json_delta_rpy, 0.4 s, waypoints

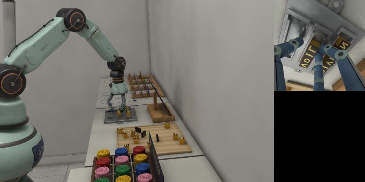R 412 361 838, 2 0 -100, 100 -3 2, 24, tips 0 -45 147, 7 2 147, -7 2 148. Base. Camera 404 -1138 1326, 6 96 -25, 99 -8 -6

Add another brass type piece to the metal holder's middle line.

{"arm": {"position": {"x": -2.2, "y": 0.0, "z": -1.4}, "rotation": {"roll": -0.1, "pitch": 0.1, "yaw": 0.0}, "grip": 0.15, "thumb": {"thumb_x": 0.0, "thumb_y": 6.6, "thumb_z": 0.7}, "index": {"index_x": -1.0, "index_y": 2.9, "index_z": -0.8}, "middle": {"middle_x": -0.4, "middle_y": 4.5, "middle_z": -1.9}}, "base": {"forward": -0.1, "left": 0.2, "turn_left": 0.0}}
